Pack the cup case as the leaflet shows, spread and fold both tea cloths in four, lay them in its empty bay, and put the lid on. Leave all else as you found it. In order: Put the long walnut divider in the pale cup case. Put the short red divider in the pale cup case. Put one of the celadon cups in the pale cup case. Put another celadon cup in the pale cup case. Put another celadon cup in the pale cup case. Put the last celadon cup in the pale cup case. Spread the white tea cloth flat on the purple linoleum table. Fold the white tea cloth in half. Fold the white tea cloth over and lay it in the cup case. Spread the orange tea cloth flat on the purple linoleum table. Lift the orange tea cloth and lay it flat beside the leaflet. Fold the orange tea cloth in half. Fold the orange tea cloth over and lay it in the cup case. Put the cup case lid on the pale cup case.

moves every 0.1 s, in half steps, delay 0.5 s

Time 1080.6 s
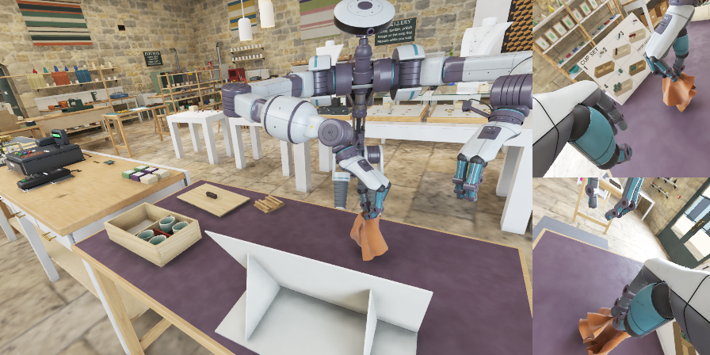C523 R562607421501600499547499412000t520545654i532560654m505559654e468530519 L618587403500600500581500559026t521465653i530420655m506419654e735525479

R434494545501538502500e470500550
R432494546501540502500e472498549
R432496546502540501500e472500549
R434494545502540501500e474500549
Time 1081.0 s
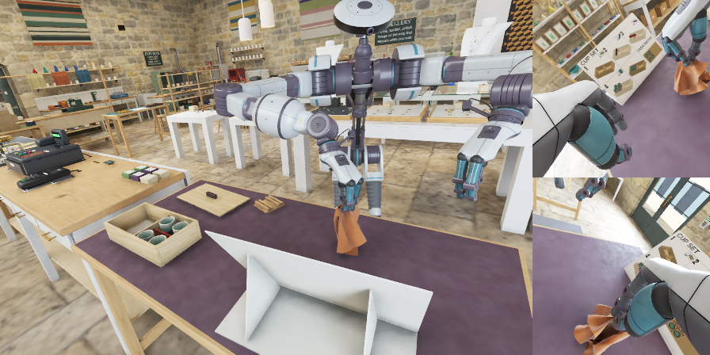C523 R549606431501600499520499402000t520545654i532560654m505559654e458530531 L618587403500600500581500559026t521465653i530420655m506419654e735525479

R434496547502540501500e477500546
R434496545501538502500e479498545
R432494546502538501500e481498545
R434494545502540501500e481498545
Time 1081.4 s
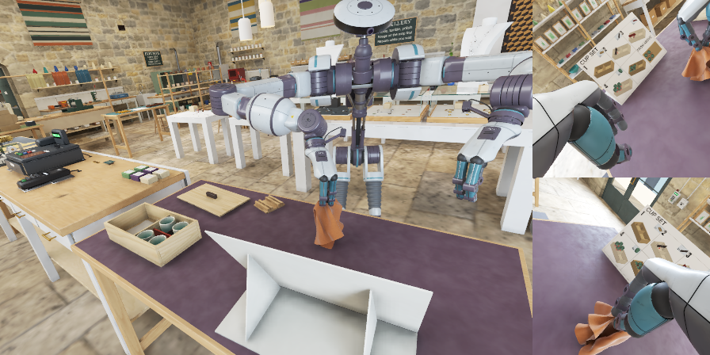C523 R535605441501600499493499400000t520546654i532561655m505560654e452530543 L618588403500600500581500559026t521465653i530420655m506419654e735525479

R434494545502540501500e484498542
R434496545502540501500e484498542
R432498548502540501500e486498541
R434498545502538501500e490498538
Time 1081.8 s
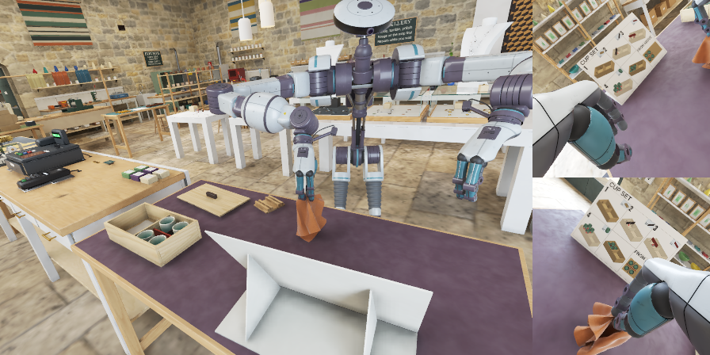C523 R521604451501600499466499406000t520546654i532561654m505560654e447530553 L618587403500600500581500559026t521465653i530420655m506419654e735525479

R433500537502536501500
R438524515506526498500
R442550491511516493500
R446566469512506491500
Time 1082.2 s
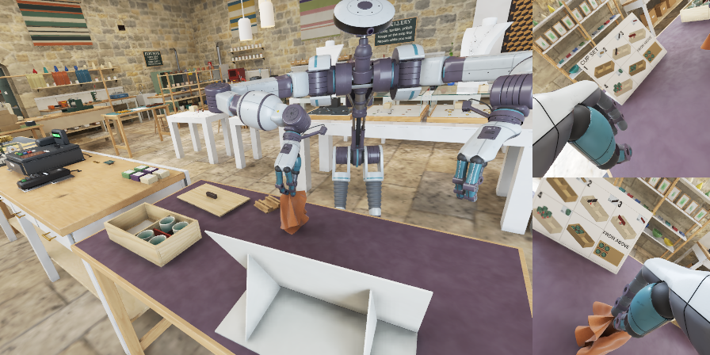C523 R508603461501600499441500420000t519546654i532561654m505560654e443530563 L618587403500600500581500559026t521465653i530420655m506419654e735525479

R446566455511502489500
R442558447509500489500e505506480
R437546445508500490500
R432534442508500492500
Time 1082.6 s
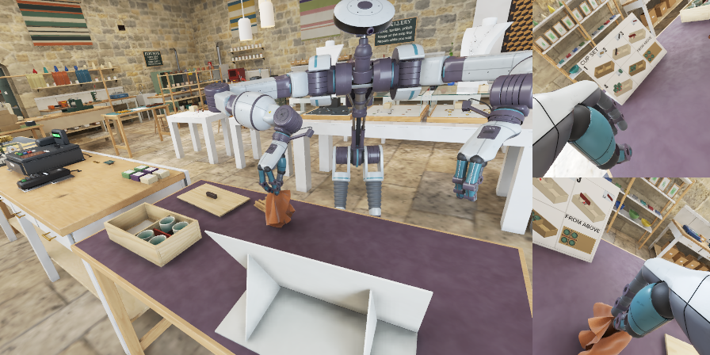C523 R495606467502600501425502434000t519546654i531561654m505560654e441531571 L619587403500600500581500559026t521465653i530420655m506419654e735525479

R429530438508500490500
R429528437508498490500
R431532438506500490500e513508465
R442534445506500492500e516508460
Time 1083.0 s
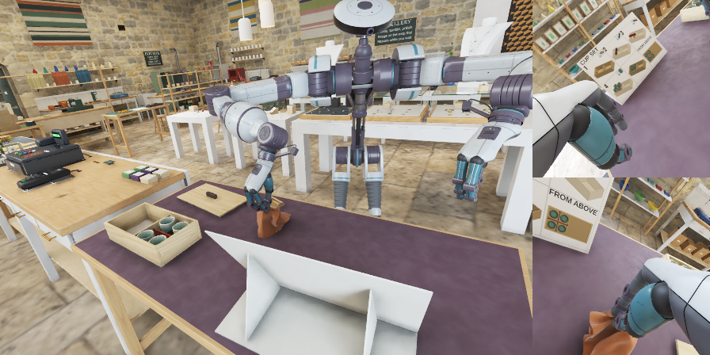C523 R483619458510599509424514436000t519546654i531561654m505560654e442534569 L618587403501600500581500559026t521465653i530420655m506419654e735525479

R450534455504500493500e516510460
R459538465505500495500
R465538470505500495500
R467540472505500495500
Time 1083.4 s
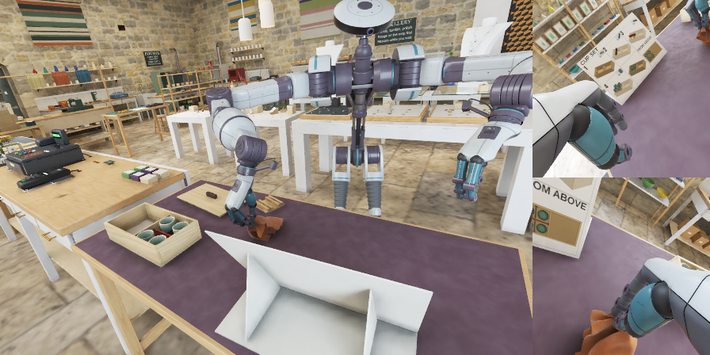C523 R469625447518597516426523437000t519546654i531561654m505560654e444536562 L618587403501600500581500559026t521465653i530420655m506419654e735525479

R472538472503500495500
R483526484501500498500
R494510493
hold
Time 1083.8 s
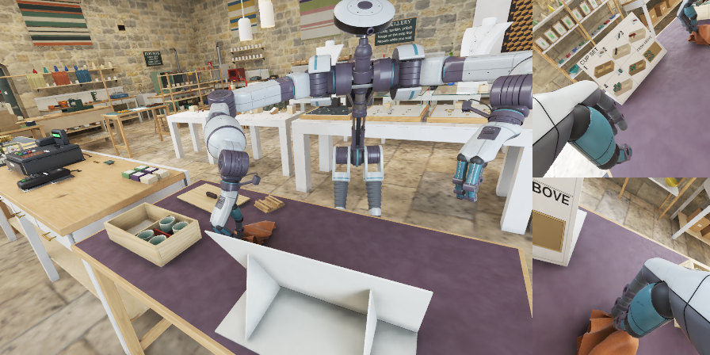C523 R459633438523595520427531439000t519546654i531561654m505560654e447538554 L618587403501600500581500559026t521465653i530420655m506419654e735525479

hold
hold
hold
L458516514500502500500t500504500i500496500m500497501
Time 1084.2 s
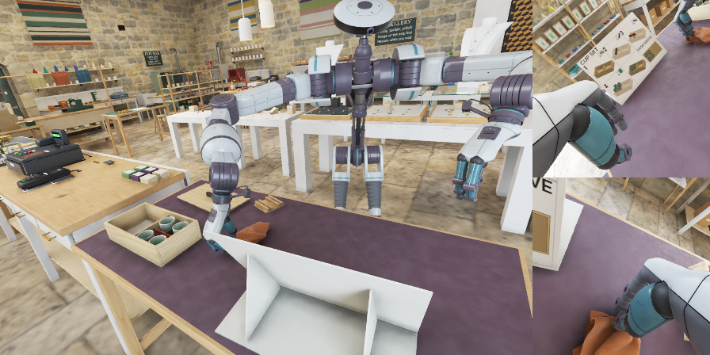C523 R455639434526594523428535440000t519546654i532561654m505560654e450542548 L618588403501600500581500559026t521465653i530420655m506419654e735525479

L415530530500506500500t500507500i500492500m500493501
L388540539500510500500m500493500e440510454
L388538537500510500500e436508455
L392538536500510500500e432510456
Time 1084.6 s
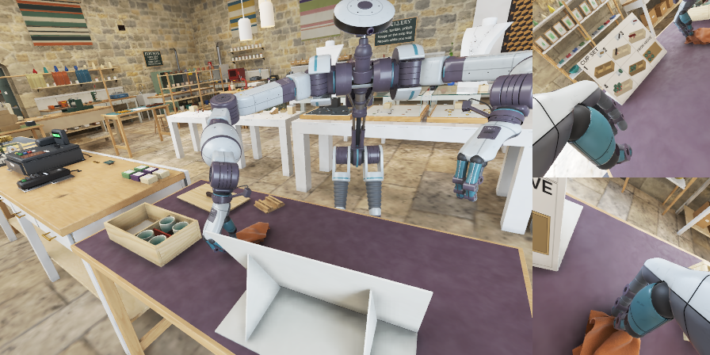C523 R455639434526594522428534439000t519546654i531561654m505560654e450542548 L618587403500600500581500559026t521465653i530420655m506419654e735525479

L394538537500510500500e431516459
L396538537499510502500e427518460
L394538537499510502500e425520462
L394538537500510500500e420520464
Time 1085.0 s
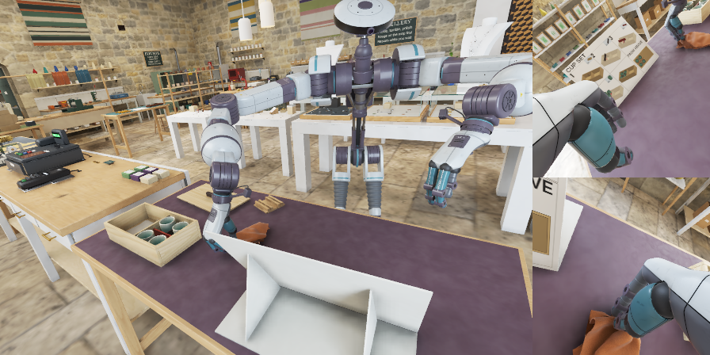C523 R455639434526594522428534439000t519546654i532561654m505560654e450542548 L602593409500600500584499555039t521471653i530412655m506412654e728526474

L392538538500508500500e414522466
L392538536498508501500e413524470
L394538537499510502500e412526472
L394536537499510502500e411524477
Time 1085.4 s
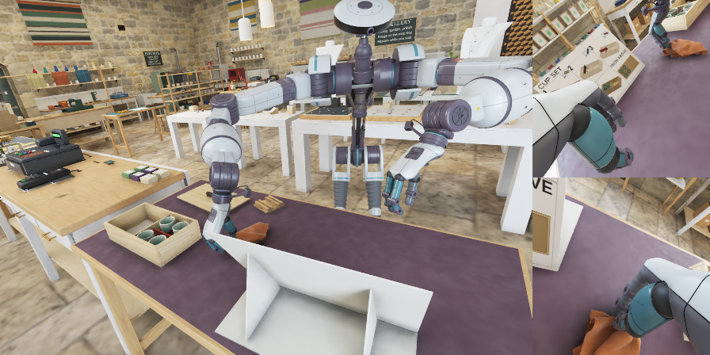C523 R455639434526594522428534439000t519546654i531561654m505560654e450542548 L581601417500600500587500549040t521472653i530412655m506411654e713529465

L396538537500510500500e407526480
L394538537500510500500e405528485
L394538535498508501500e404528489
L394538537499508502500e403528493
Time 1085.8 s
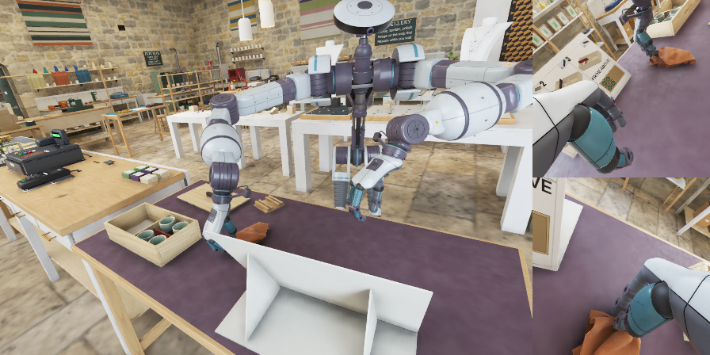C523 R455639434526594522428534439000t519546654i532561654m505560654e450542548 L559609425501600500590499543040t521472653i530412655m506411654e696533458

L394538537499510502500e402530498
L394538537498510501500e399530503
L402536535500508500500e405528507
L435524522
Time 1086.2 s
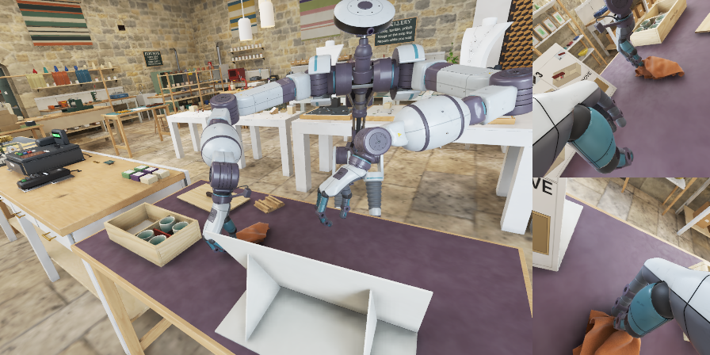C523 R455639434526594522428534439000t519546654i532561654m505560654e450542548 L538616432501600500593499537040t521472653i530412655m506411654e676538454

L475508507499502502500
hold
hold
hold
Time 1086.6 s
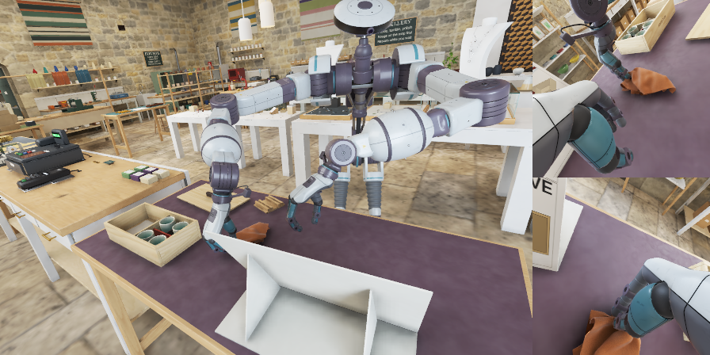C523 R455639434526594522428534439000t519546654i531561654m505560654e450542548 L519623439501600500595499531040t521472653i530412655m506411654e655544454

hold
hold
hold
L500500500
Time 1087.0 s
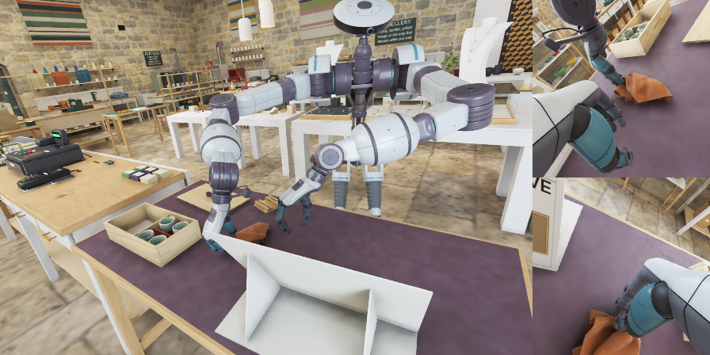C523 R455639434526594522428534439000t519546654i531561654m505560654e450542548 L510626443500600500596500529040t521472653i530412655m506411654e647546455

hold
hold
hold
R504468507495498504500 L510492506495502514500
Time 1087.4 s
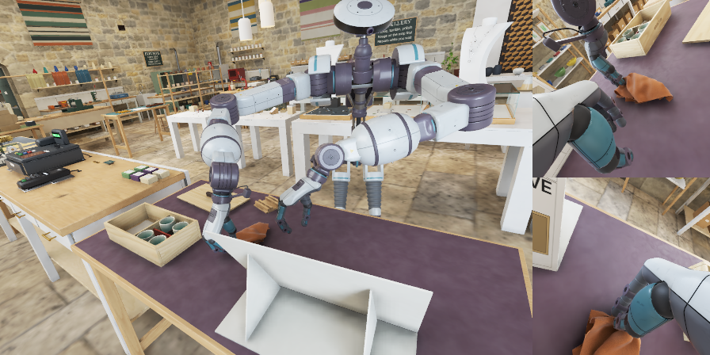C523 R455639434526594522428534439000t519546654i532561654m505560654e450542548 L510626443500600500596500529040t521472653i530412655m506411654e648547455

R510434514492498508500 L522482513493506527500
R515410519489498511500e477460544 L534476518491506534500
R522412519489496511500e480460539 L533474522489506536500
R517414518491496511500 L529478521489506536500
R514420519491496511500 L524484518492508533500
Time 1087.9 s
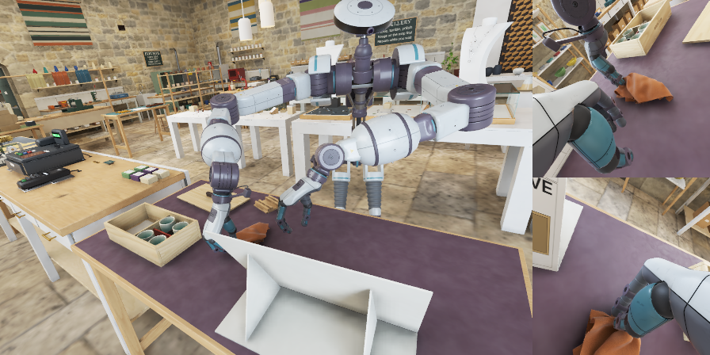C523 R455639434526594522428534439000t519546654i532561654m505560654e450542548 L510626443500600500596500529040t521472653i530412655m506411654e648547455

R513418517491496511500 L513488509496506522500
R514420521492496510500
R517418522494496508500e490472532 L499498502
R517420524495496505500e491470529
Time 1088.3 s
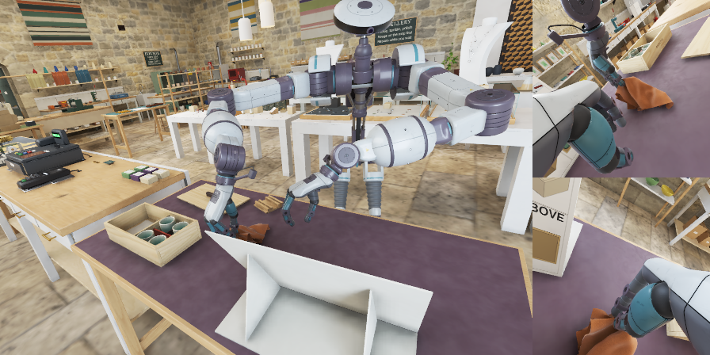C523 R457623437519597515427524436000t519546654i531561654m505560654e446535556 L514621445479598494594522525040t521472653i530412655m506411654e663553456

R519420524495498505500e491474529
R521422525495498505500e493480527
R519420526495498505500e494480524
R519420526495498505500e493478529
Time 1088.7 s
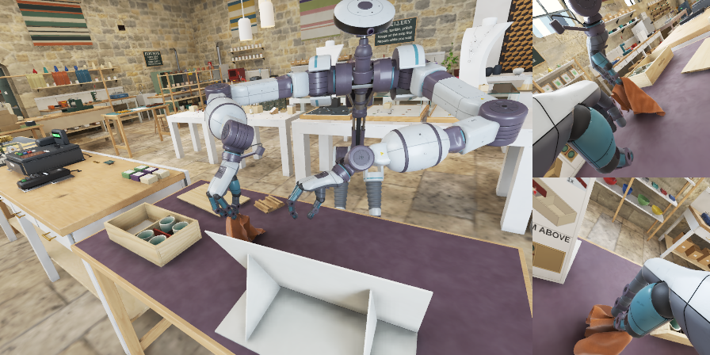C523 R460607440510599509427513433000t519546654i531561654m505560654e443530564 L517619447464593492590537521040t521472653i530412655m506411654e674562459

R518422528495498505500e495478526
R517424524495498505500
R512452515497498505500
hold
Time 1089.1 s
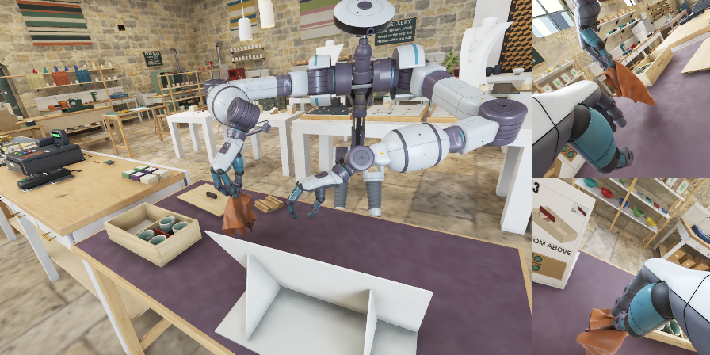C523 R464591445505600504428507431000t519546654i531561654m505560654e441525570 L517619448464593492590537521040t521472653i530412655m506411654e674562459

R500500500
hold
hold
hold
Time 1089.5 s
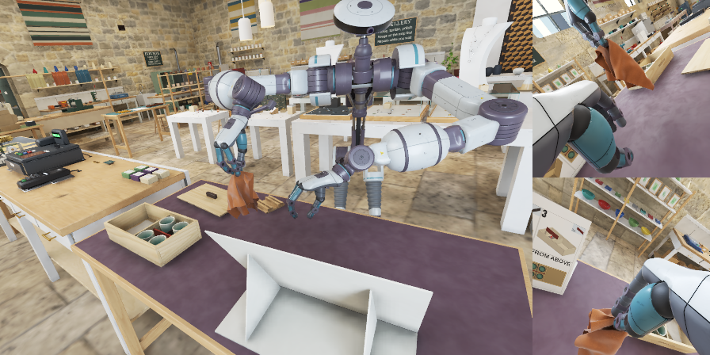C523 R467574450501600500429501429000t519546654i531561654m505560654e440521576 L517619447464593492590537521040t521472653i530412655m506411654e674561459

hold
hold
R499500498
hold
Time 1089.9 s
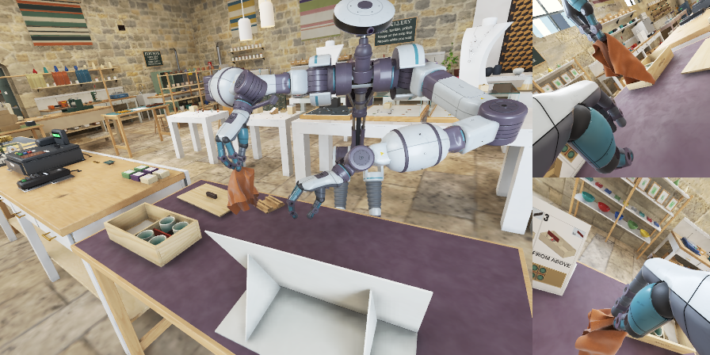C523 R468572451500600500429500429000t519546654i531561654m505560654e440520576 L517619447464593492590537521040t521472653i530412655m506411654e674561459

hold
hold
hold
hold
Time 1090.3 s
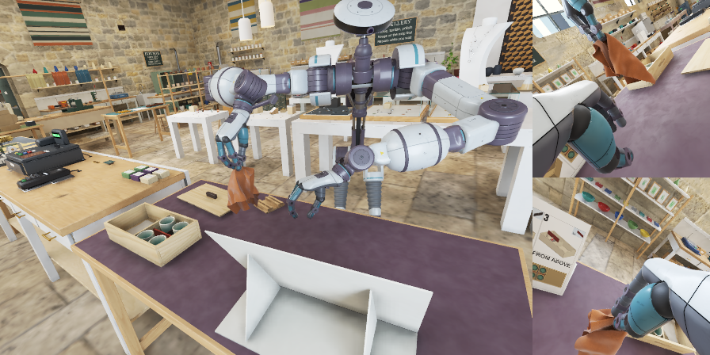C523 R468572451500600500429500429000t519546654i531561654m505560654e440520576 L517619448464593492590537521040t521472653i530412655m506411654e674561459

hold
hold
hold
hold
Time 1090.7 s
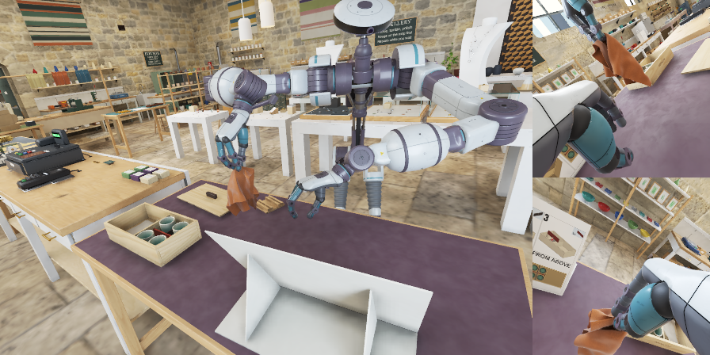C523 R468572451500600500429500429000t519546654i531561654m505560654e440520576 L517619447464593492590537521040t521472653i530412655m506411654e674561459

hold
hold
hold
hold
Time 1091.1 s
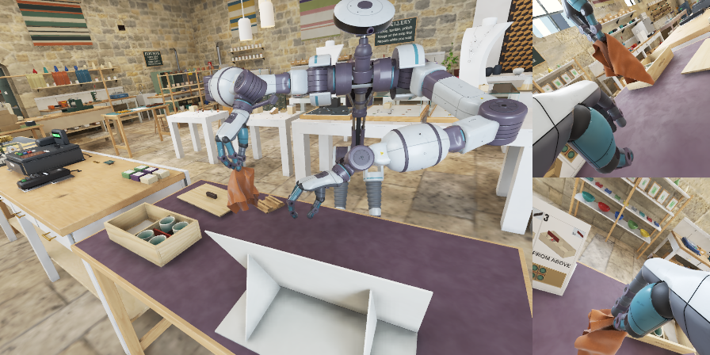C523 R468572451500600500429500429000t519546654i531561654m505560654e440520576 L517619447464593492590537521040t521472653i530412655m506411654e674561459

hold
hold
hold
hold
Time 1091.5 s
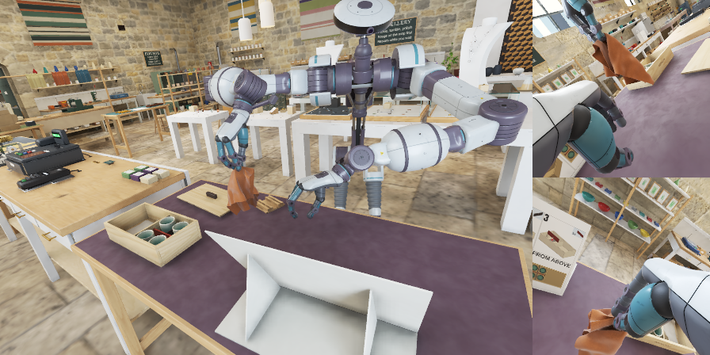C523 R468572451500600500429500429000t519546654i531561654m505560654e440520576 L517619447464593492590537521040t521472653i530412655m506411654e674561459

hold
hold
hold
hold
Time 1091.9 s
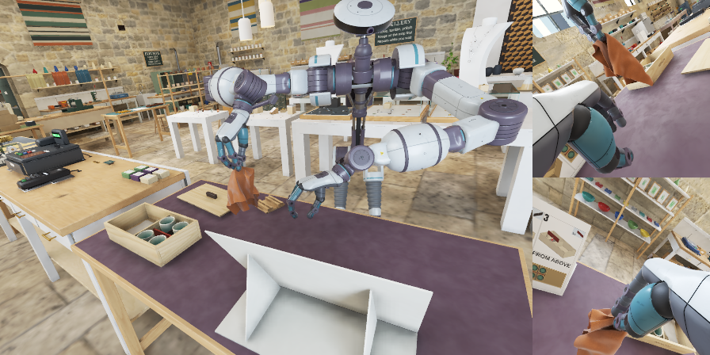C523 R468572451500600500429500429000t519546654i531561654m505560654e440520576 L517619447464593492590537521040t521472653i530412655m506411654e674561459

hold
hold
hold
hold
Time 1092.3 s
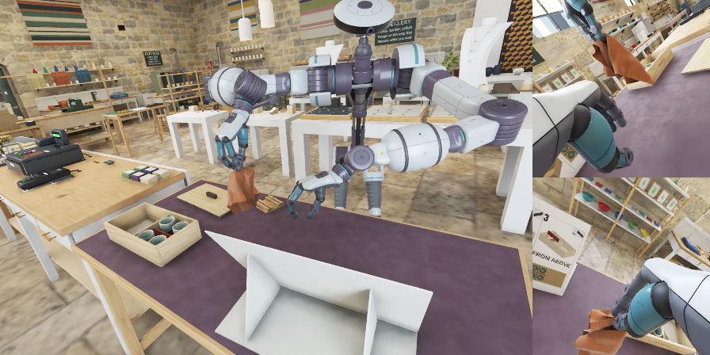C523 R468572451500600500429500429000t519546654i531561654m505560654e440520576 L517619447464593492590537521040t521472653i530412655m506411654e674561459

hold
hold
hold
hold
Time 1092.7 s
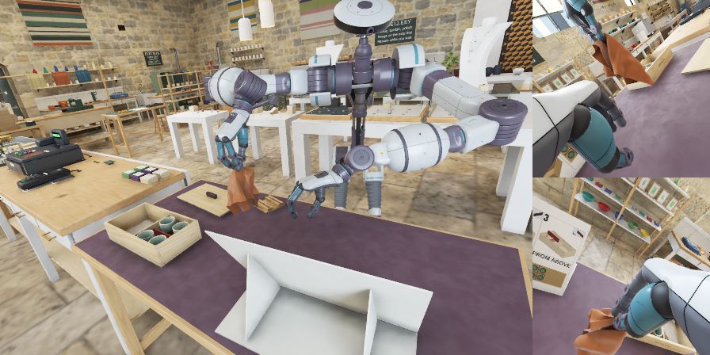C523 R468572451500600500429500429000t519546654i531561654m505560654e440520576 L517619447464593492590537521040t521472653i530412655m506411654e674561459

hold
hold
hold
hold
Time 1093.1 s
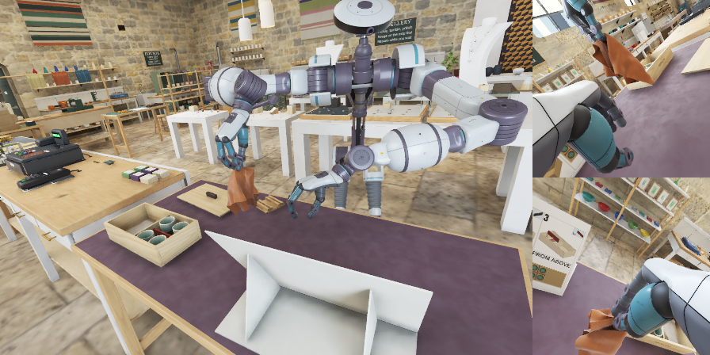C523 R468572451500600500429500429000t519546654i531561654m505560654e440520576 L517619447464593492590537521040t521472653i530412655m506411654e674561459

hold
hold
hold
hold
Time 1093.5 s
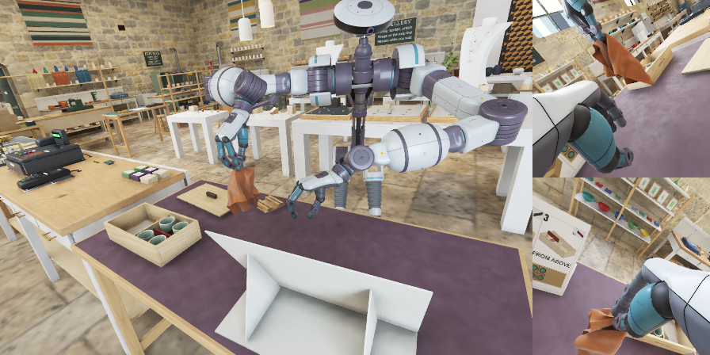C523 R468572451500600500429500429000t519546654i531561654m505560654e440520576 L517619447464593492590537521040t521472653i530412655m506411654e674561459

hold
Le498488494
Le494462487
Le489438482
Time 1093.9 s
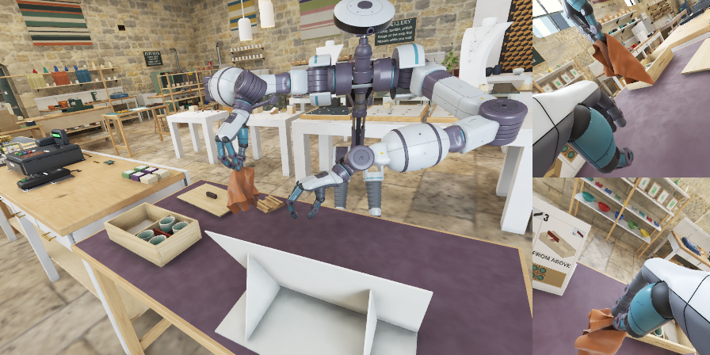C523 R468572451500600500429500429000t519546654i531561654m505560654e440520576 L517619447464593492590537521040t521472653i530412655m506411654e674561459

Le485428483
Le483430484
Le482434486
Le480438489
Le479440491
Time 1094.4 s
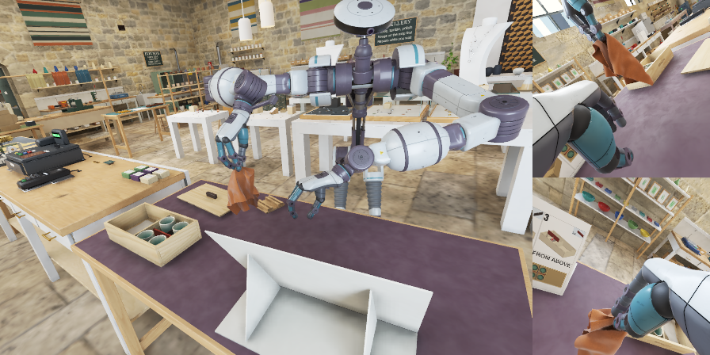C523 R468572451500600500429500429000t519546654i531561654m505560654e440521576 L517619447463593492590537521040t521472653i530412655m506411654e674558458

Le479444493
Le480452495
hold
hold
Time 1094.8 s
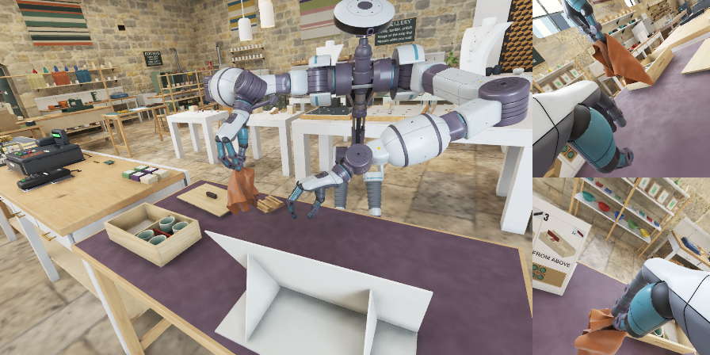C523 R468572451500600500429500429000t519546654i531561654m505560654e440521576 L517619448463593492590538521040t521472653i530412655m506411654e670545455

hold
hold
hold
hold
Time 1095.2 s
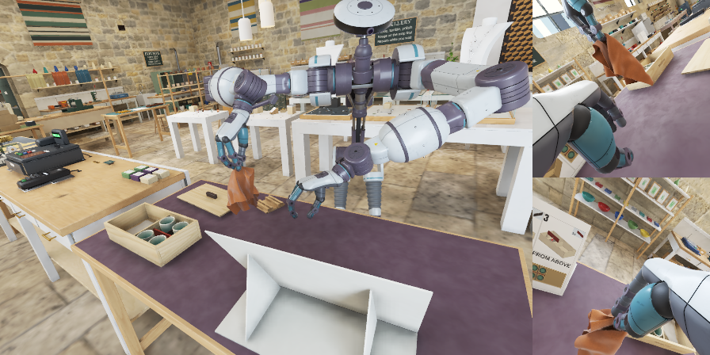C523 R468572451500600500429500429000t519546654i531561654m505560654e440521576 L517619447463593492590538521040t521472653i530412655m506411654e667534453

hold
L490498503512492505500t500501500
L483496505524484510500t500504500i500496500m500496500
L479496508528482513500
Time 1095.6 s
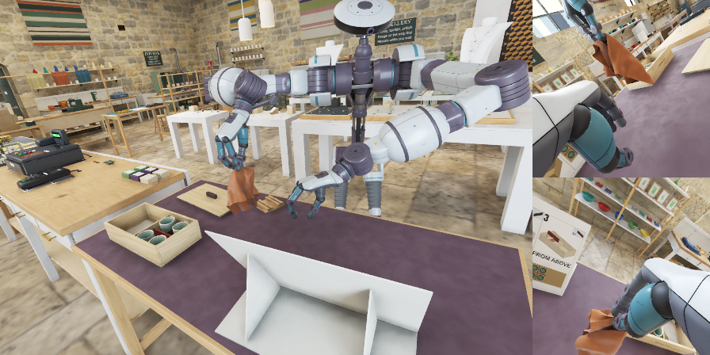C523 R468572451500600500429500429000t519546654i531561654m505560654e440521576 L517619447464593492590537521040t521472653i530412655m506411654e666533453

L477494506528482513500e504544505
L477494508528482513500e502548506
L477494508528482513500
L479498508528480513500
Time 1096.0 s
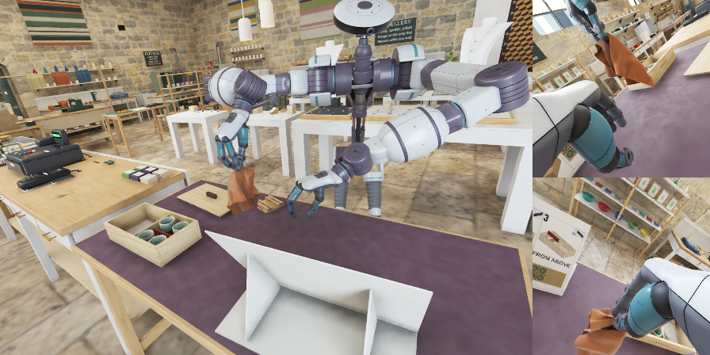C523 R468572451500600500429500429000t519546654i531561654m505560654e440521576 L516619448462592495589538526040t521472653i530411655m506411654e666534453

L477496506528480513500
L477498508528482513500
L477496508528482513500
L478496510528482513500
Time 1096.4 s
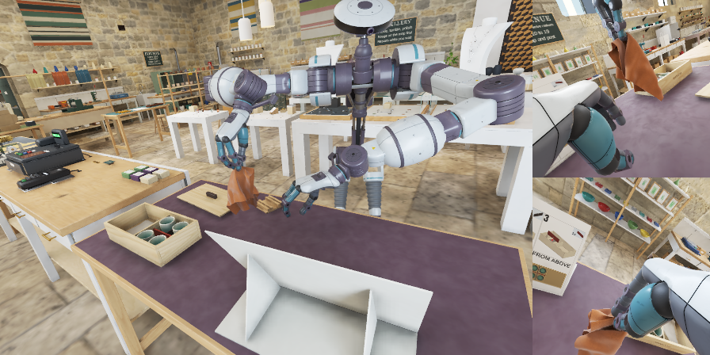C523 R468572451500600500429500429000t519546654i531561654m505560654e440521576 L511617450454588509581537545048t521476653i530408655m506407654e667543454

L478498510528480513500
L478498510528480513500
L478498510528480513500e492564525
L477496508528482513500e490560525
